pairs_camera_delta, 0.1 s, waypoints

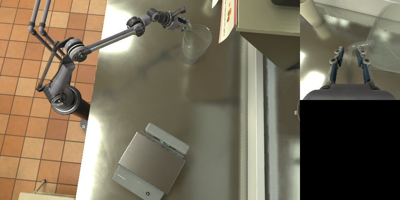R 195 -391 1170, 76 -1 66, 20 96 -22, 36. Camera 2092, 0 -22 -98

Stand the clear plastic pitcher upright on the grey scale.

position x=-1 y=+0 z=-1 grip=-36
